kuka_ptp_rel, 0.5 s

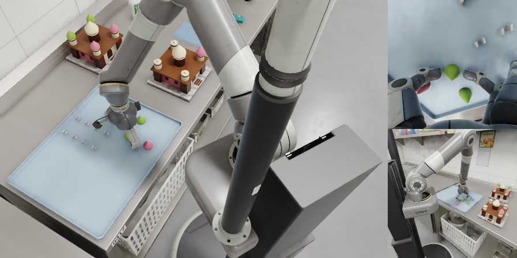R joints -1 48 35 117 -63 37 63, 464 237 12, 0 0 -100, 100 3 0, 45, tips 0 -36 158, 30 125 157, 0 33 160, -30 123 159. Torso joints 891. Base. Camera -227 360 1031, 49 -28 -83, -49 -87 1

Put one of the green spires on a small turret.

PTP_REL {A1 -0.34, A2 0.80, A3 -0.41, A4 -0.55, A5 -0.20, A6 -0.07, A7 0.01}
GRIP(35.8)
SET_thumb({thumb_x 0.0, thumb_y 6.1, thumb_z -0.3})
SET_middle({middle_x 0.0, middle_y -7.4, middle_z 0.4})
